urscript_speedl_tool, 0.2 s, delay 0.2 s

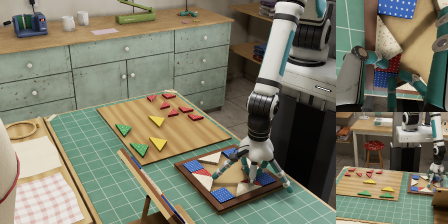R 260 695 886, 0 100 0, 28 0 96, 29, tips 0 -23 133, 108 -35 134, 13 18 133, -13 18 133, -109 -35 133. Base. Camera 727, 0 47 88, 100 -1 0

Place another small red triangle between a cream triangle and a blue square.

speedl(in_tool([0.099, 0.140, -0.073, 0.01, 0.01, -0.85]), a=5)
rq_move(196)
set_thumb([0.000, 0.000, 0.000])
set_index([0.000, 0.000, 0.000])
set_middle([0.000, 0.000, 0.000])
set_ring([0.000, 0.000, 0.000])
set_little([0.000, 0.000, 0.000])
set_base([0.000, 0.000, 0.00])
